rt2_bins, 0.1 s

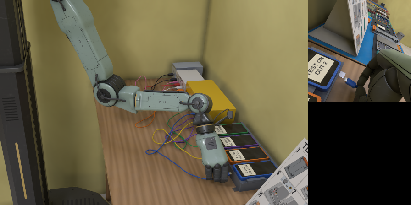R 565 -412 27, 18 -3 -98, -9 -100 1, 0, tips 21 48 129, 25 64 131, 8 53 83, -13 50 73. Base. Camera 127 -1262 830, 20 85 -49, 98 -20 5

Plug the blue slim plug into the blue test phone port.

0 130 128 127 128 127 128 254 128 128 128 128 128 128 128 128 128 128 128 128 128 128 128
